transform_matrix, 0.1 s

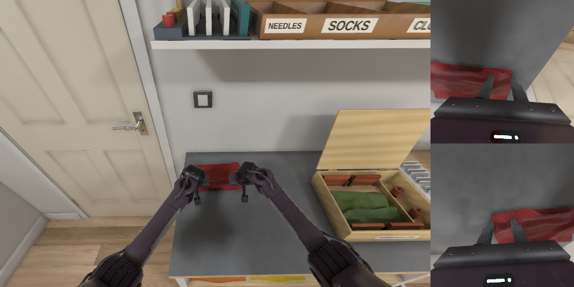R 649 -114 827, 41 3 -91, -6 100 0, 39. L 637 83 827, 41 3 -91, -6 100 0, 39. Base. Head 0 42. Camera 141 0 1547, 74 0 -67, 0 -100 0
right matrix: -0.908 -0.059 0.415 0.649 -0.054 0.998 0.026 -0.114 -0.416 0.001 -0.910 0.827; gripper: 0.039
left matrix: -0.908 -0.063 0.415 0.637 -0.057 0.998 0.028 0.083 -0.416 0.001 -0.909 0.827; gripper: 0.039
base: 0.000 0.000 0.000
head: -0.001 0.734

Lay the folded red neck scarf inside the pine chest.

right matrix: -0.912 -0.060 0.406 0.652 -0.053 0.998 0.026 -0.117 -0.407 0.002 -0.913 0.840
left matrix: -0.912 -0.063 0.406 0.639 -0.057 0.998 0.028 0.085 -0.407 0.002 -0.913 0.840
